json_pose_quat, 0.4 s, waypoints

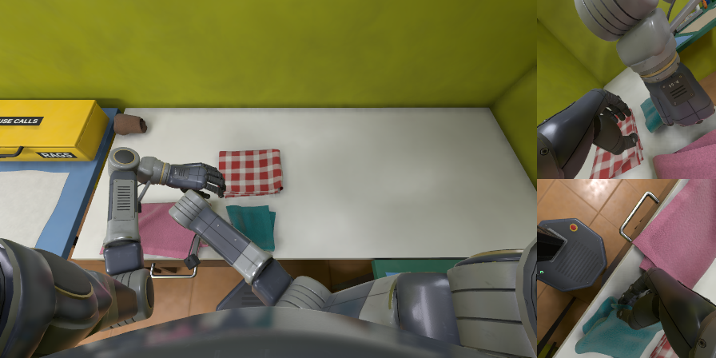R 273 107 807, 0 -69 -72, 4 72 -69, 5, tips 14 29 125, 21 48 125, 7 49 125, -12 47 121, -28 49 109. L 388 161 883, 0 -43 -90, 0 90 -43, 33, tips 15 -23 124, 21 -71 125, 4 -70 125, -13 -71 121, -28 -72 109. Base. Head 0 62. Camera 97 2 1530, 47 0 -88, 0 -100 0
{"right": {"position": [0.273, 0.107, 0.807], "rotation": [0.007, 0.017, 0.927, -0.374], "gripper": 0.005, "thumb": [0.014, 0.029, 0.125], "index": [0.021, 0.048, 0.125], "middle": [0.007, 0.049, 0.125], "ring": [-0.012, 0.047, 0.121], "little": [-0.028, 0.049, 0.109]}, "left": {"position": [0.388, 0.161, 0.883], "rotation": [0.001, 0.001, -0.976, 0.219], "gripper": 0.033, "thumb": [0.015, -0.023, 0.124], "index": [0.021, -0.071, 0.125], "middle": [0.004, -0.070, 0.125], "ring": [-0.013, -0.071, 0.121], "little": [-0.028, -0.072, 0.109]}, "base": [0.000, 0.000, 0.000], "head": [-0.001, 1.083]}

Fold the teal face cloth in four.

{"right": {"position": [0.273, 0.107, 0.810], "rotation": [0.006, 0.017, 0.937, -0.349], "thumb": [0.016, 0.032, 0.123], "index": [0.021, 0.062, 0.126], "middle": [0.004, 0.062, 0.126], "ring": [-0.012, 0.063, 0.123], "little": [-0.029, 0.067, 0.110]}, "left": {"little": [-0.028, -0.073, 0.109]}, "head": [-0.001, 1.081]}
